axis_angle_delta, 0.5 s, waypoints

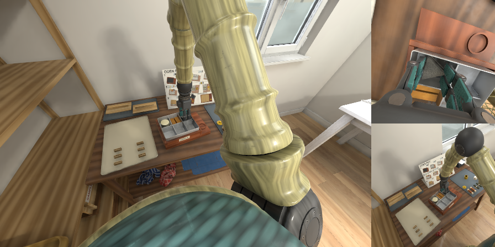R 645 -376 86, 0 0 -100, -99 15 0, 46. Head -33 46. Camera 118 -44 652, 59 -38 -72, -54 -84 0

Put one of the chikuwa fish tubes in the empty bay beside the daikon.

position: -1.1 -1.0 4.4; rotation: -0.07 -0.11 0.99 3.5
head: 0.1 0.0
